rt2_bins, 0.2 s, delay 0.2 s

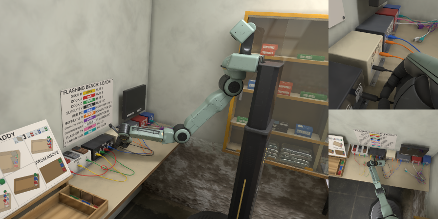R 710 244 31, 50 9 -86, 6 -100 -7, 0, tips 21 46 129, 25 63 131, 8 53 82, -14 50 72. Base. Camera -286 1391 817, 47 -83 -31, -85 -51 7

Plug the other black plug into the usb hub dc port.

0 134 129 129 128 128 128 255 128 129 128 128 127 127 128 128 127 128 129 127 128 128 128
